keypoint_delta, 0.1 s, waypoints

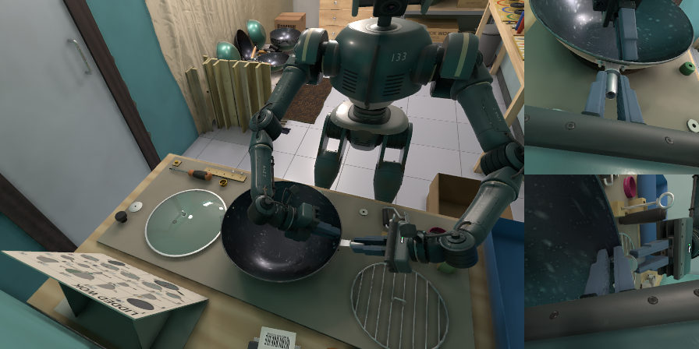R 127 653 429, 88 46 -8, 45 -89 -9, 8. L 180 643 383, -83 43 36, 40 1 92, 14. Base. Camera 748, -7 69 72, 100 10 0

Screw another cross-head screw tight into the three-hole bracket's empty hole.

R498510503516471503501486479 L500501499494498490505498516 B500501500
